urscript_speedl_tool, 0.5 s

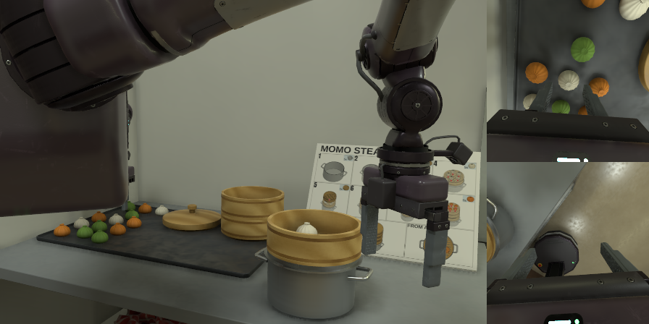R 211 218 574, 0 100 0, 38 0 -93, 110. L -384 336 1313, 0 100 0, 97 0 -24, 52. Base. Camera 400, 0 15 99, 100 -1 0

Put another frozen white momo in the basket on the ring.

speedl(in_tool([0.000, 0.000, 0.000, 0.00, 0.00, 0.00]), a=5) # right
rq_move(0) # right
speedl(in_tool([-0.002, 0.003, 0.053, 0.00, 0.00, 0.00]), a=5) # left
rq_move(136) # left
set_base([0.000, 0.000, 0.000])
